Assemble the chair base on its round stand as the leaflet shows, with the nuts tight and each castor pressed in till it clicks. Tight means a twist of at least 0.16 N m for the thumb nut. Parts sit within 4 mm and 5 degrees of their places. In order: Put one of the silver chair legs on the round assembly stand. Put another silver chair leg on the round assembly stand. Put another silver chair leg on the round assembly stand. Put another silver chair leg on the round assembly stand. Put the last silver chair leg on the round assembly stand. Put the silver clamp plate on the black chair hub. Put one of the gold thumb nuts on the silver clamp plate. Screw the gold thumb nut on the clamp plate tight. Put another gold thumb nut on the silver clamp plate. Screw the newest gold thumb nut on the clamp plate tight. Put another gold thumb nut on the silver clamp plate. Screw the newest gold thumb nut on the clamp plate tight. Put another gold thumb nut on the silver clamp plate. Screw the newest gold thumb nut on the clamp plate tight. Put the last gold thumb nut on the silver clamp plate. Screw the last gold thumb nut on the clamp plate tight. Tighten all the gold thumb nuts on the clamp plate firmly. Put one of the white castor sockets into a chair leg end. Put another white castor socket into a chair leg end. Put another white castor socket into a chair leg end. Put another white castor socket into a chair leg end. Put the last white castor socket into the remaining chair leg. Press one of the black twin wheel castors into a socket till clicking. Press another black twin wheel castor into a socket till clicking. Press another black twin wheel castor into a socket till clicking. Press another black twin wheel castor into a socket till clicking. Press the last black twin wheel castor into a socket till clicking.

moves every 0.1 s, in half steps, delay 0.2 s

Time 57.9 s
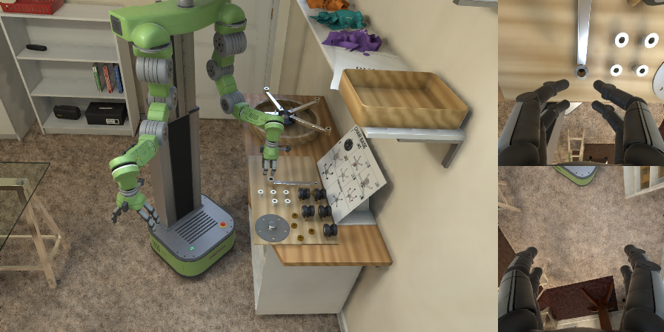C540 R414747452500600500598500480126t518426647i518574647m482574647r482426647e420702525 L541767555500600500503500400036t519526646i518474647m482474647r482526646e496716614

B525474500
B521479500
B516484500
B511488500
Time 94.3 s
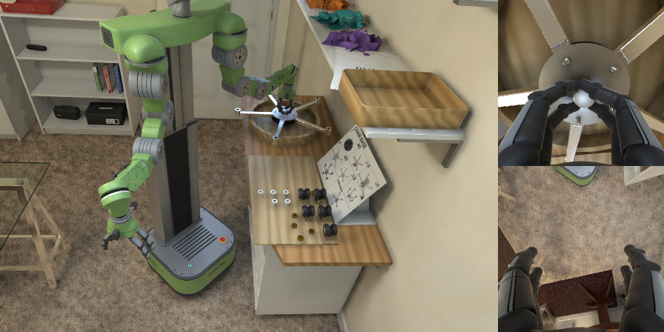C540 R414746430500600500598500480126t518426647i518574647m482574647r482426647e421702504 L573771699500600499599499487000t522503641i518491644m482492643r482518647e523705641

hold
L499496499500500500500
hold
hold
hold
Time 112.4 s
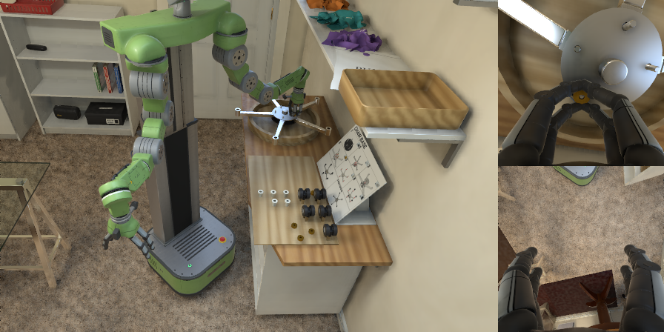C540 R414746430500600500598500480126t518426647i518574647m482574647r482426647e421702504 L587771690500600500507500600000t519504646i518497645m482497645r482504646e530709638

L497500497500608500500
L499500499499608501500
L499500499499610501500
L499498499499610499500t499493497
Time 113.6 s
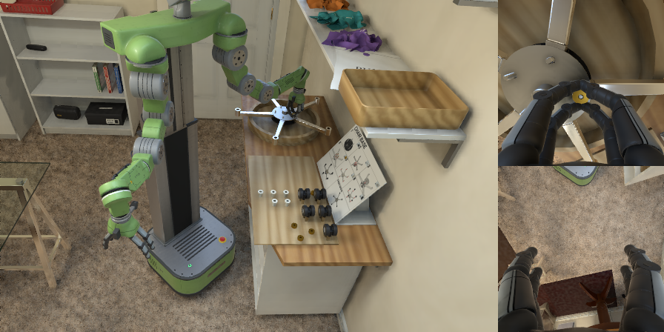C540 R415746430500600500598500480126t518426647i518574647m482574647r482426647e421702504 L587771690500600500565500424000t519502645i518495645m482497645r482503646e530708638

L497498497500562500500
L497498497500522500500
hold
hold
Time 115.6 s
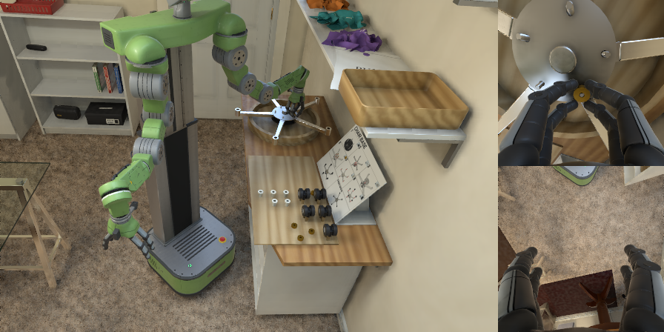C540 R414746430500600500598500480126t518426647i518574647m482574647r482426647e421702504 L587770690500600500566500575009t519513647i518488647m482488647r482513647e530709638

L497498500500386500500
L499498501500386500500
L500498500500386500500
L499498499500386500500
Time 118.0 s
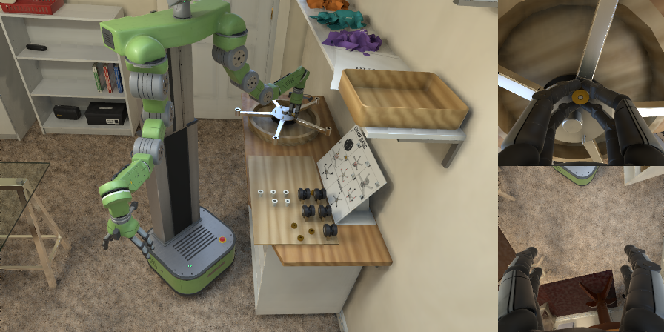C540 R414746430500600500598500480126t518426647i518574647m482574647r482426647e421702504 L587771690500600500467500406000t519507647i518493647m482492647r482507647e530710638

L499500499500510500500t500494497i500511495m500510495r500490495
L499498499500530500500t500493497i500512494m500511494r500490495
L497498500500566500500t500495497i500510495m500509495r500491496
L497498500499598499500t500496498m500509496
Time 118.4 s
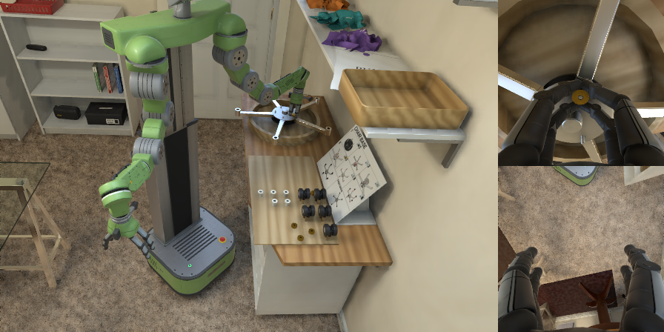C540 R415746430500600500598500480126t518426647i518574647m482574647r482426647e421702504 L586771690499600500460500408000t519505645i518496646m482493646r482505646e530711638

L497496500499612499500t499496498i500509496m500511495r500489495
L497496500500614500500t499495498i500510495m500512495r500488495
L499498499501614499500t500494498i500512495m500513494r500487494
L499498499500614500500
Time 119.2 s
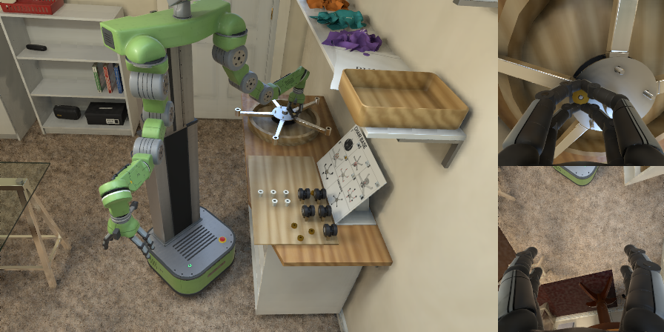C540 R415746430500600500598500480126t518426647i518574647m482574647r482426647e421702504 L587771691500600500412500548000t519504645i518496646m482497645r482503646e530710638

L496498499500616500500
L496498499500616500500m500511495r500487494
L496498499500614500500
L496498499500614500500
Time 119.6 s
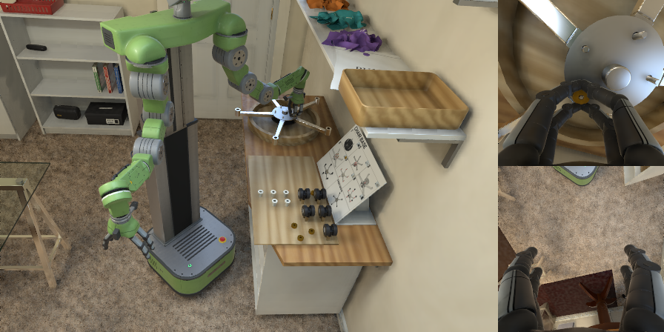C540 R414746430500600500598500480126t518426647i518574647m482574647r482426647e421702504 L587771691500600500480500598000t519504646i518497646m482497645r482504646e530709638

L496498499500614500500i500511494m500510495r500488494
L497498500500614500500m500509495r500488494
L497498500500616500500
L499498499500616500500i500512494m500510495r500487494
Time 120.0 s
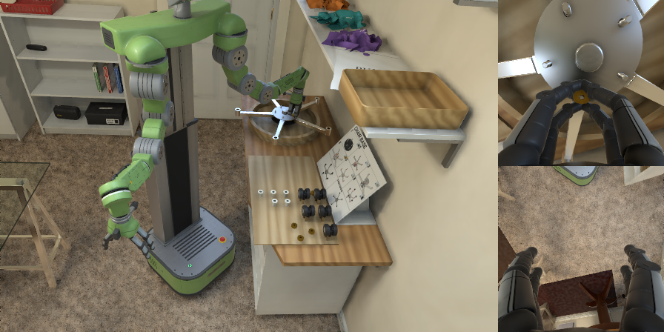C540 R414746430500600500598500480126t518426647i518574647m482574647r482426647e421702504 L586771690500600500561500579000t519504646i518497646m482498645r482504647e530708638

L499498499500614500500t500493497m500511495r500486493
L497496497500614500500
L497498497500616500500i500512494m500510495r500488494
L499498499500616500500t499495497i500510495m500508496r500488494
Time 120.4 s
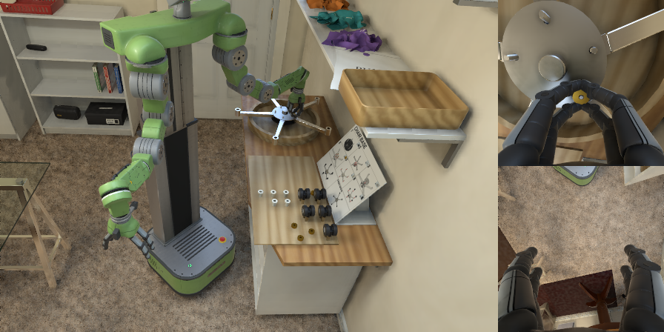C540 R414746430500600500598500480126t518426647i518574647m482574647r482426647e421702504 L586771691500600500600500504000t519503646i518497646m482497646r482505647e530707638

L499498499499614499500t499492496i500515493m500511494r500485493
L497498497499614499500
L497498497500614500500i500514493r500487493
L497498497500608500500i500515493r500486493
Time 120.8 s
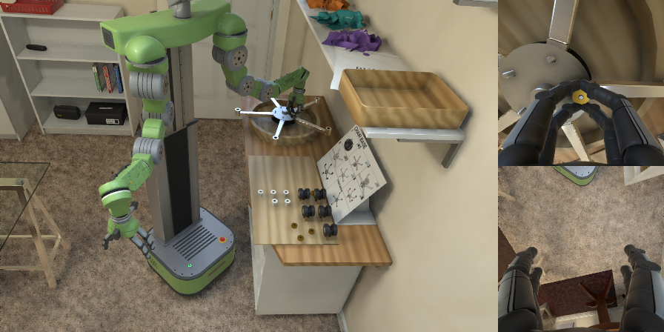C540 R414746430500600500598500480126t518426647i518574647m482574647r482426647e421702504 L587771691500600500568500426000t519503645i518496647m482497645r482504647e530706638

L497498497500568500500
hold
hold
hold
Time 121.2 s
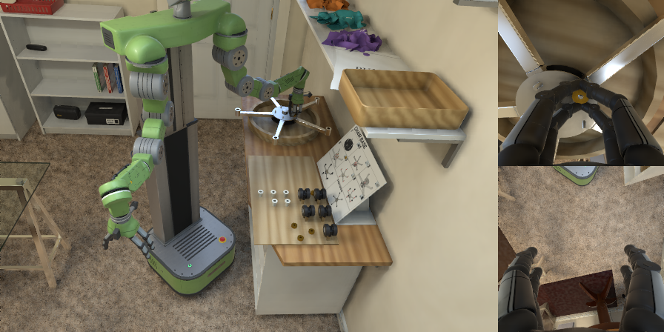C540 R414746430500600500598500480126t518426647i518574647m482574647r482426647e421702504 L587771690500600500522500402000t519503646i518495647m482497645r482503647e530705638

L497498500500508500500t499495497i500514493m500510495r500489494
L497496500500512500500t499500499i500506496m500503498r500497497
L497494500500502500500t499507501i500496499m500494501r500505500
L499492499500482500500t500509501i500492499m500491501r500509500
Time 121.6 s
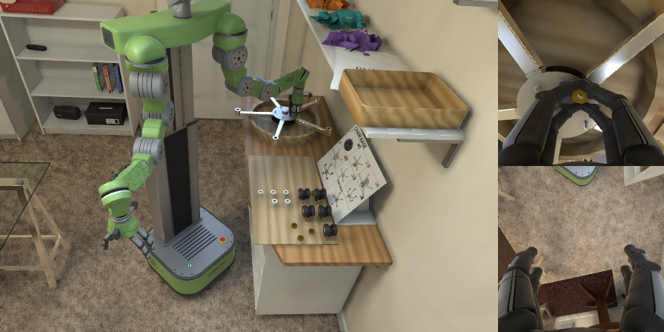C540 R414746430500600500598500480126t518426647i518574647m482574647r482426647e421702504 L587771691500600500517500402000t519503645i518496647m482497645r482503646e530705638

L499490499500442500500t500509501i500491500m500490501r500510501
L497494500500406500500t500505501i500493501m500492501r500508501
L497498500500390500500t500501501i500496501m500496501r500503501
L497498500500386500500i500499500m500500501r500499500
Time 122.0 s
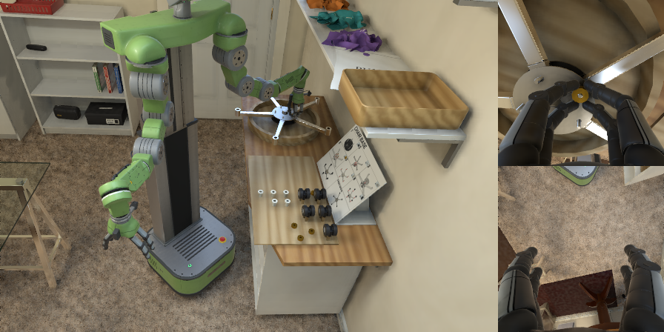C540 R414746429500600500598500480126t518426647i518574647m482574647r482426647e421702504 L587770690500600500555500416009t519512646i518488646m482488646r482513647e530705638

L499498501500386500500t500499500i500501500m500502500r500499500
L499498501500386500500
L497498500500386500500
L497498500500386500500i500501500
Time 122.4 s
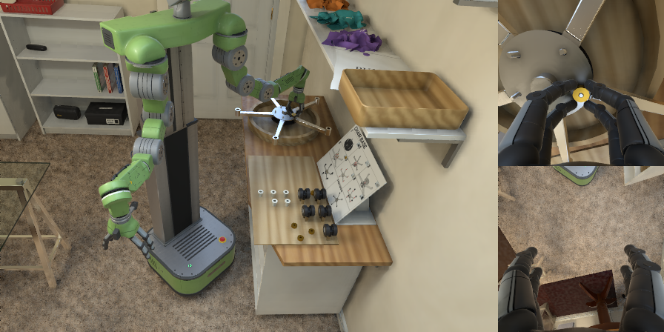C540 R414746430500600500598500480126t518426647i518574647m482574647r482426647e421702504 L587770690500600500599500487009t519512647i518487647m482488647r482513647e530707638

L499498499500386500500
L499498499501386501500
L497498500501386501500
L497498500500384500500
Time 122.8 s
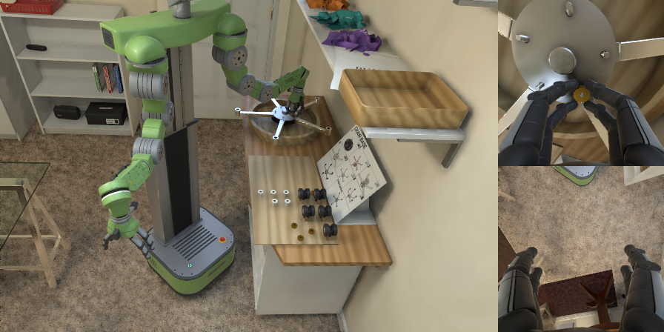C540 R414746430500600500598500480126t518426647i518574647m482574647r482426647e421702504 L586770690500600500574500567008t519512647i518488647m482488647r482513647e530708638

L499500499500386500500
L500498500500386500500
L497498500500386500500
L497498500500386500500
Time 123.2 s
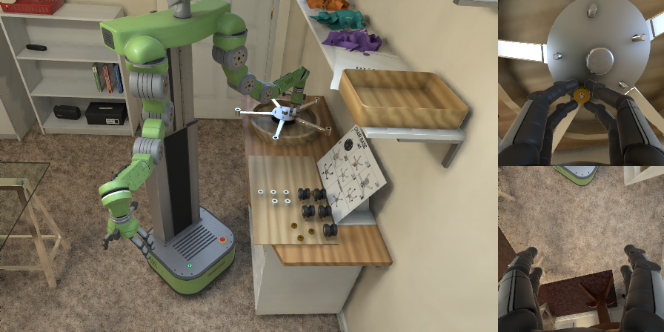C540 R414746430500600500598500480126t518426647i518574647m482574647r482426647e421702504 L587770690500600500497500600008t519512647i518488647m482488647r482513647e530709638

L497500500500386500500
L497498500500386500500
L497498500500386500500
L499498501500386500500
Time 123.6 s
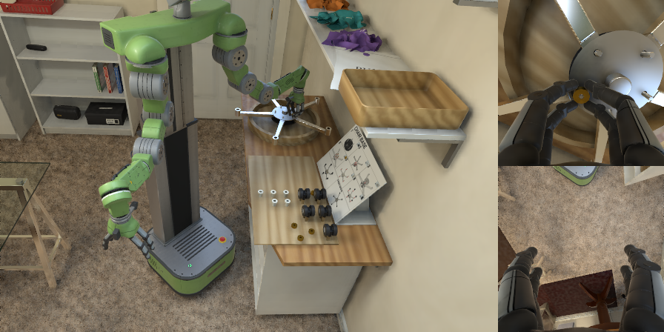C540 R414746430500600500598500480126t518426647i518574647m482574647r482426647e421702504 L586770690500600500422500563008t519512647i518488647m482488647r482513647e530709638

L499498501500386500500
L499498499500386500500
L499498499500386500500
L497498500500386500500
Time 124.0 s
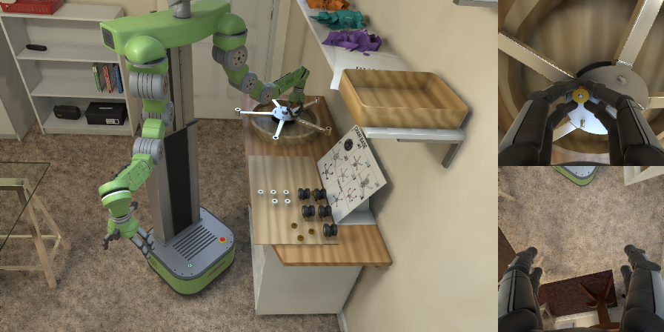C540 R414746430500600500598500480126t518426647i518574647m482574647r482426647e421702504 L587770690500600500402500481008t519512647i518488647m482488647r482513647e530710638

L497498500501386499500
L497498500500394500500
L499500499500432500500
hold
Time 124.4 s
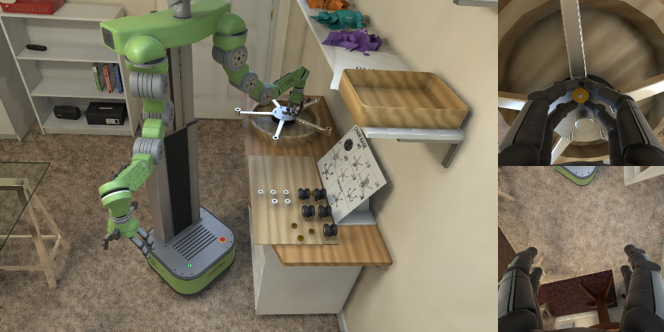C540 R414746430500600500598500480126t518426647i518574647m482574647r482426647e421702504 L586770690500600500448500415008t519512647i518488647m482488647r482513647e530710638

hold
L497498500
L497498500500500500500t500496500i500503500m500503500r500497500
L497502500500492500500t500494500i500505500m500505500r500494500
L497504500500486500500i500505500m500505500
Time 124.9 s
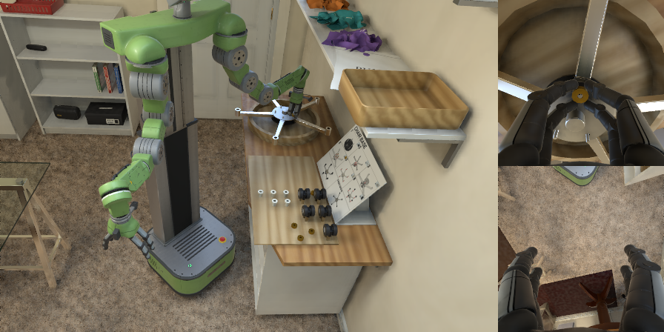C540 R414746430500600500598500480126t518426647i518574647m482574647r482426647e421702504 L586770690500600500458500409005t519510647i518489647m482489647r482511647e530710638

L497504500500486500500t500495500i500505500m500506500r500494500
L497500500500488500500t500498499i500503499m500503499r500497499
L497500500500490500500t500495497i500507496m500507496r500493496
Lt500492495i500511494m500512493r500490494
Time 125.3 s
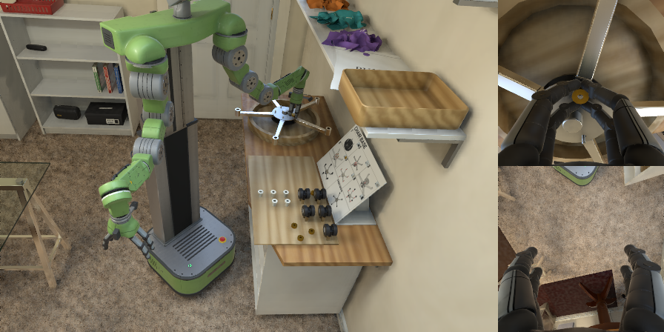C540 R414746430500600500598500480126t518426647i518574647m482574647r482426647e421702504 L586771690500600500467500406000t519506647i518492647m482492648r482507647e530710638

L497498500500510500500r500490495
L497498500500530500500t500492496i500511495r500490495
L497498500500564500500t500492496i500512495m500512495r500489495
L496496499500596500500
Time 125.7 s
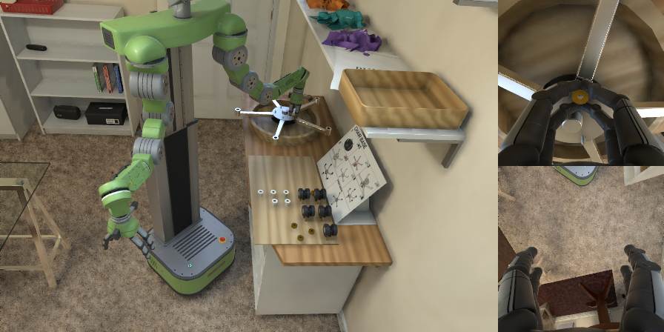C540 R415746430500600500598500480126t518426647i518574647m482574647r482426647e421702504 L586771691499600500459500409000t519505646i518493646m482494646r482505645e530710638

L497496497499612499500m500509496
L499496499499616499500t499495498
L499496499500614500500
L497496497500614500500
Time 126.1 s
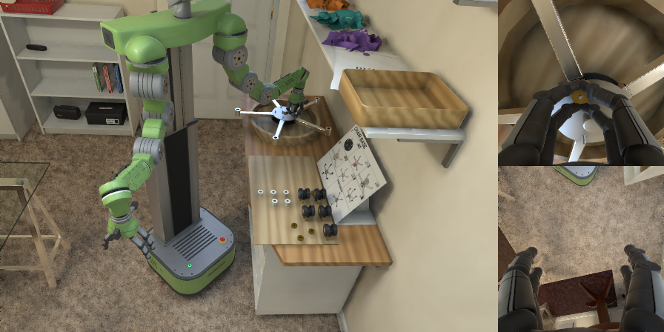C540 R415746430500600500598500480126t518426647i518574647m482574647r482426647e421702504 L586771691500600500406500465000t519502644i518495646m482497645r482503645e530710638

L497498497500616500500t499495498m500509496
L497498497499616499500i500511494r500490495
L497496497499614499500
L497498497500614500500t500494497m500509495
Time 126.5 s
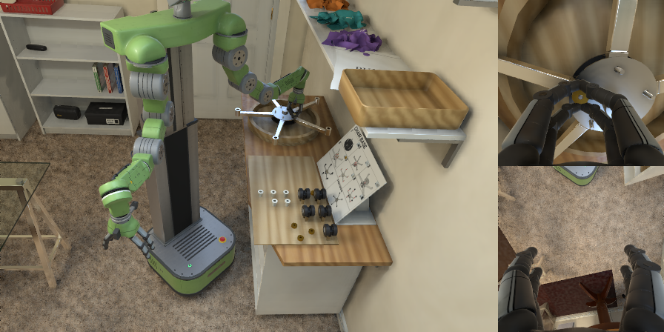C540 R415746430500600500598500480126t518426647i518574647m482574647r482426647e421702504 L586771691500600500413500548000t519501645i518495646m482497645r482503645e530709638

L497498497500614500500i500511495
L497496497500614500500
L496498499500616500500m500509496
L496498499500616500500
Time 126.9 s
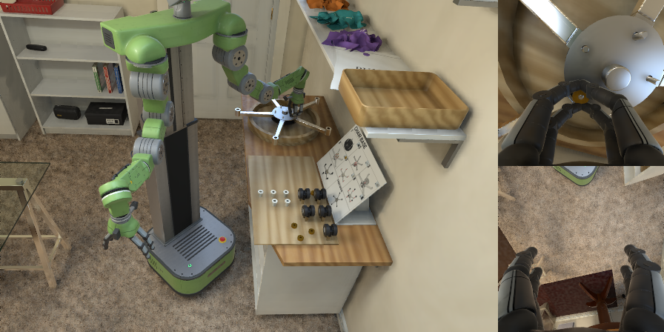C540 R415746430500600500598500480126t518426647i518574647m482574647r482426647e421702503 L587771691500600500491500600000t519502645i518495646m482498644r482505646e530709638

L496498499500614500500
L496498499500614500500
L496498499500616500500
L497498500500616500500
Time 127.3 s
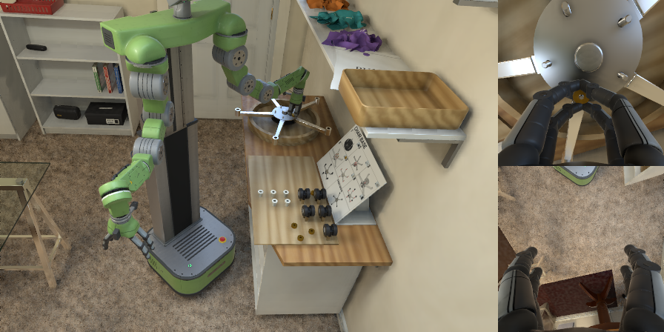C540 R414746430500600500598500480126t518426647i518574647m482574647r482426647e421702504 L587771690500600500562500579000t519502645i518495646m482499644r482506646e530708638

L497498500500614500500e500500500
L499498499499614499500
L499498499499616499500
L499498499500616500500i500512494
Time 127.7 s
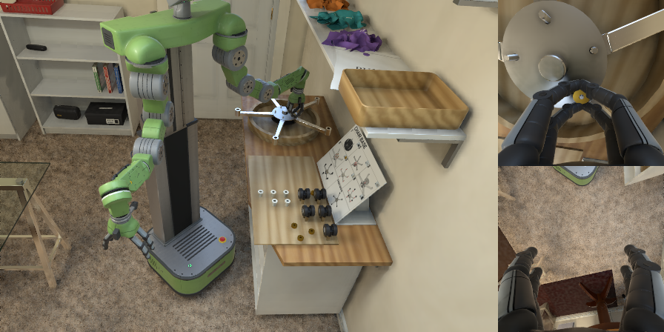C540 R414746430500600500598500480126t518426647i518574647m482574647r482426647e421703504 L586771691500600500600500504000t519502645i518494646m482498645r482506646e530707638

L497498497500614500500
L497498497500614500500
L496498499499614499500
L496496499499606499500
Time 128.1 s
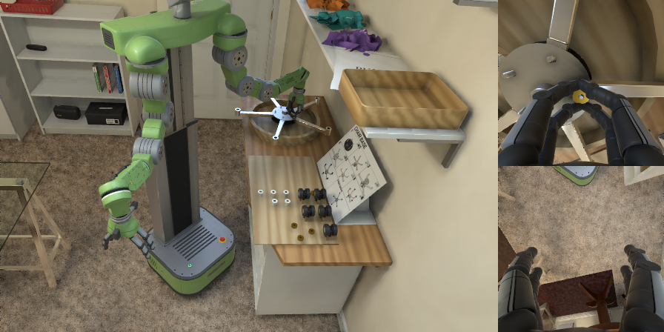C540 R415746430500600500598500480126t518426647i518574647m482574647r482426647e421702504 L586771691499600500567500426000t519501645i518494646m482498645r482506646e530705638

L496496499500566500500
L497498497500524500500
hold
hold
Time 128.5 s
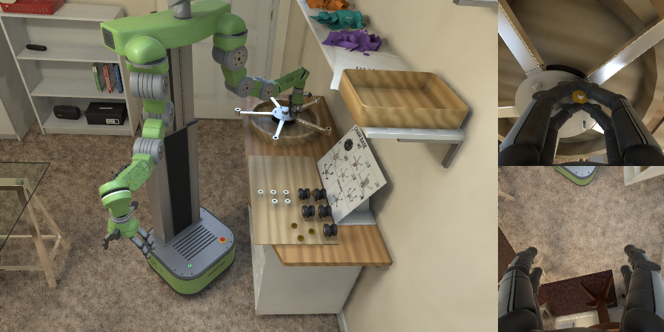C540 R415746430500600500598500480126t518426647i518574647m482574647r482426647e421702503 L587771690500600500522500402000t519501645i518494646m482498645r482505646e530704638

L497496500500506500500t499495498
L497494500500512500500t499499499i500509496m500505497r500493497
L497492500500502500500t499506501i500501499m500497500r500501499
L497492500501482499500t499510502i500495501m500491502r500507501
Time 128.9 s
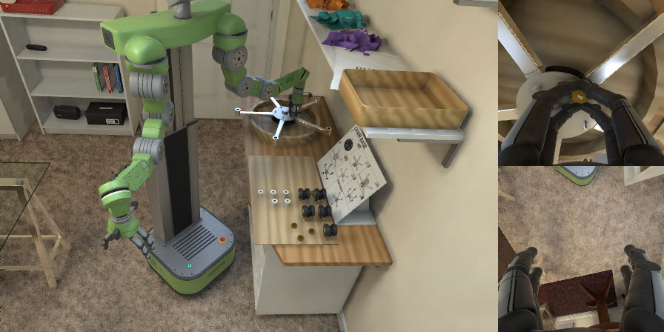C540 R415746430500600500598500480126t518426647i518574647m482574647r482426647e421702504 L587771690499600500517500401000t519501645i518494646m482497645r482505646e530704638

L496490499501444499500t499511502i500493501m500491502r500508501
L496492499500408500500t499508502i500493501m500491502r500508502
L497498500500392500500t500503500i500495500m500496500r500504500
L499500501500388500500m500499500r500501500
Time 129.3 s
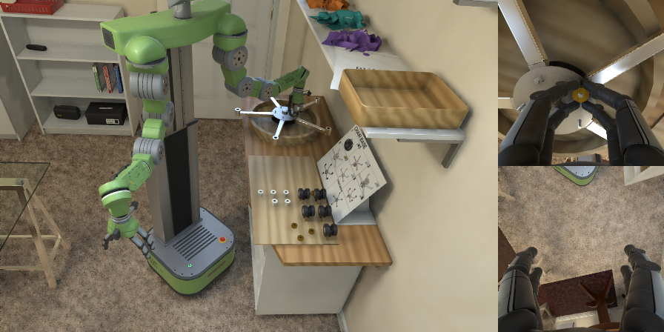C540 R414746429500600500598500480126t518426647i518574647m482574647r482426647e421702503 L586770690500600500553500415008t518512647i518488647m482489647r482511646e530705638

L500500500500388500500t500499500i500500499
L499500499500388500500t500499500i500501500
L497498500500390500500i500502500
L497496500500390500500
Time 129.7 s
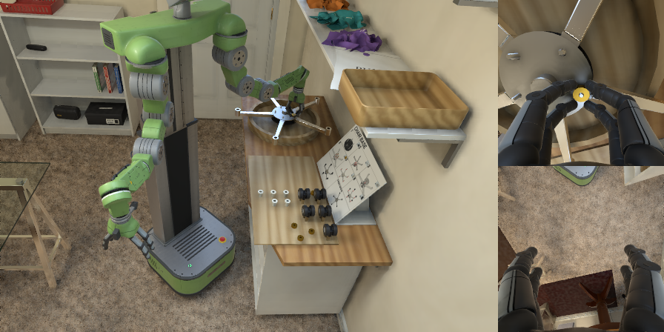C540 R414746430500600500598500480126t518426647i518574647m482574647r482426647e421702504 L586771690500600500599500484010t518512647i518487646m482488647r482513646e530707638

L497498500500388500500
L497500500500388500500
L499498501500390500500
L499498499500390500500
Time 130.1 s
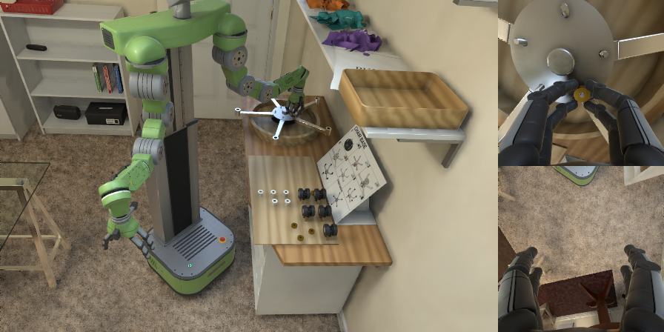C540 R414746430500600500598500480126t518426647i518574647m482574647r482426647e421702504 L586770690500600500578500563008t518512647i518488646m482488647r482512646e530708638

L500498500500390500500
L499500499500390500500
L497498500500388500500
L497498500499388501500
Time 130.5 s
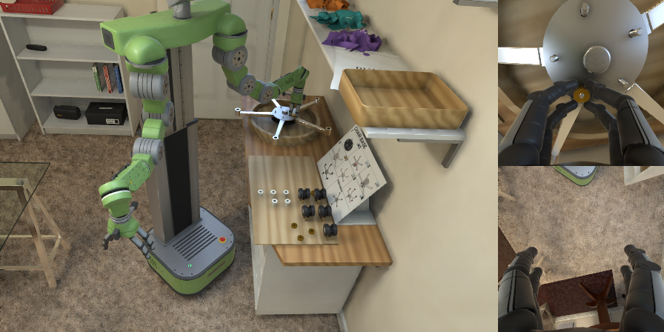C540 R414746430500600500598500480126t518426647i518574647m482574647r482426647e421702504 L586770690500600500506500600008t518512647i518488646m482488647r482512646e530709638

L497498500500388500500
L499498501500390500500
L499498499500390500500
L499498499500388500500
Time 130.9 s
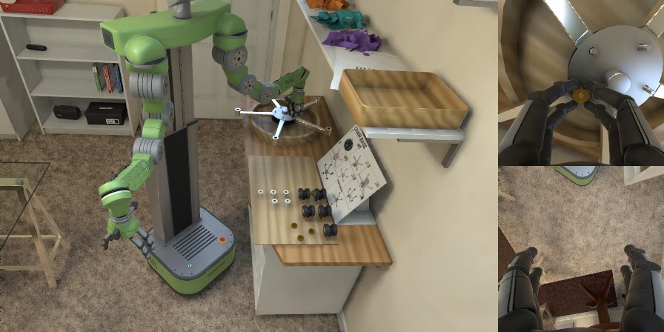C540 R414746430500600500598500480126t518426647i518574647m482574647r482426647e421702504 L586770690500600500429500571008t518512647i518488646m482488647r482512646e530709638

L497500500500388500500
L497498500500390500500
L497496500500390500500
L497498500500388500500
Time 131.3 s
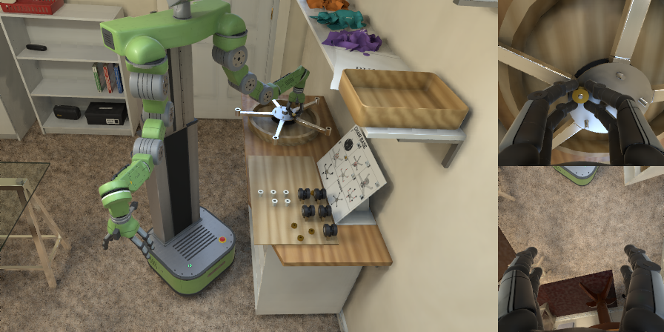C540 R414746430500600500598500480126t518426647i518574647m482574647r482426647e421702504 L586770690500600500401500484008t518512647i518488646m482488647r482512646e530710638

L499498501500388500500
L499500499500398500500
L499498499500436500500
hold
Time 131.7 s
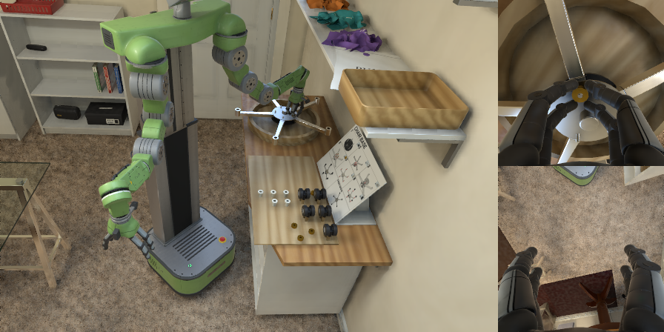C540 R414746430500600500598500480126t518426647i518574647m482574647r482426647e421702504 L586770690499600500436499423008t518512647i518488646m482488647r482512646e530710638

hold
hold
L497504500501492499500t500494500i500505500m500505500r500495500
L499506501501484499500
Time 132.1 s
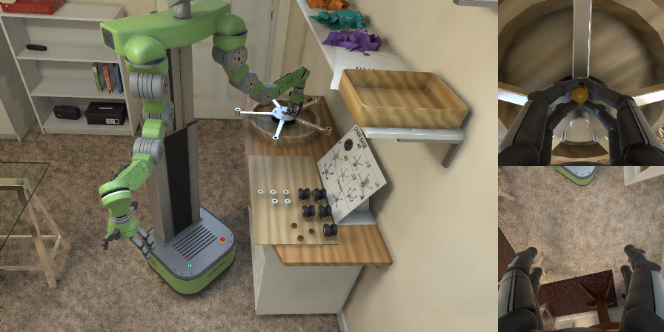C540 R414746430500600500598500480126t518426647i518574647m482574647r482426647e421702504 L586770690500600500445500417008t518512647i518488646m482488647r482512646e530710638

L499504501500486500500t500494500i500505500m500505500r500495500
L497500500500488500500t500496500i500505500m500506500r500495500
L497500500500490500500t500495498i500506498m500506498r500494498
Lt500488494i500516492m500516492r500484492
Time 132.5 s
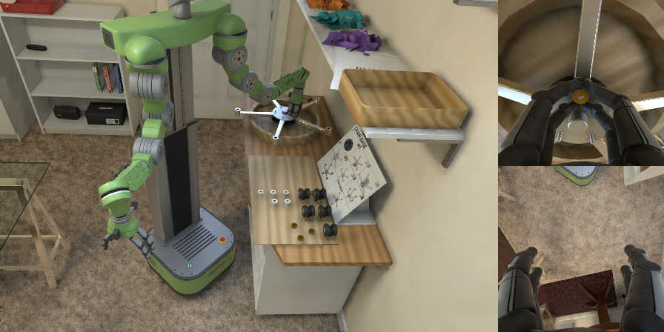C540 R414746430500600500598500480126t518426647i518574647m482574647r482426647e421702504 L587771690500600500453500412000t518507647i518492647m482492647r482508647e530710638

L497502500500510500500t500481490i500525485m500525485r500476486
L497500500500530500500t500481490i500526485m500526484r500475485
L497498500500564500500t500484491i500523487m500523487
L497498500500596500500t499485492i500521488m500520488r500480489
